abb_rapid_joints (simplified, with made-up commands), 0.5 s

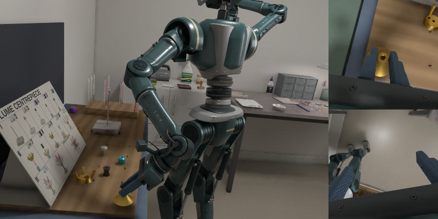R joints 17 124 -4 99 125 -99 5, 313 -475 502, 0 0 -100, 0 -100 0, 110. L joints -37 64 -116 65 134 92 44, -213 643 74, 45 54 -71, 76 -64 0, 21. Torso joints 488. Base. Camera -784 1070 548, 69 -66 -30, -66 -74 11
T_ROB_R: MoveAbsJ [17.1,124.2,-4.1,99.2,125.1,-98.5,5.5], v10, fine, tool0;
T_ROB_R: g_MoveTo 110.0;
T_ROB_L: MoveAbsJ [-37.4,64.5,-116.3,64.8,133.7,92.0,43.8], v10, fine, tool0;
T_ROB_L: g_MoveTo 20.9;
Set_torso [487.9];
Set_base [0.0,0.0,0.0];

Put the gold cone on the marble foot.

T_ROB_R: MoveAbsJ [17.2,124.2,-4.1,99.2,125.1,-98.5,5.4], v10, fine, tool0;
T_ROB_L: MoveAbsJ [-32.6,81.6,-116.7,84.2,116.4,93.2,48.2], v200, fine, tool0;
T_ROB_L: g_MoveTo 17.3;
